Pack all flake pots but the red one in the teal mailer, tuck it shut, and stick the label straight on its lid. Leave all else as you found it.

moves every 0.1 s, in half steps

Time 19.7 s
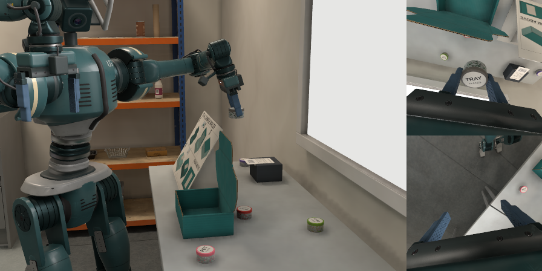C513 R418543486499600500557500582110e344490492 L525568627527596505484500599050e492531697

hold
hold
B499501500
B495505500
B489512500
B482518500
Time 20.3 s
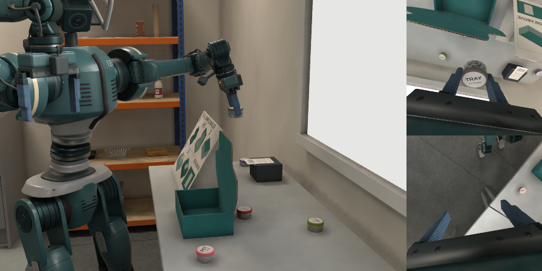C513 R417543490499600501557500582110e343490495 L524568631527596505484500599050e492531700

B477523500
B473528500
B470532500
B467534500
B465535500
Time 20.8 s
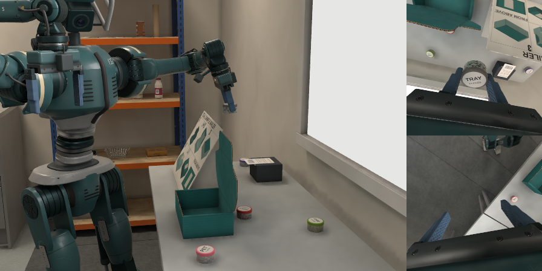C513 R414543512499600500557500582110e339490516 L521568654527596504484500599050e488531721

B465535500
B466536500
B468534500
B470531500
B473527500
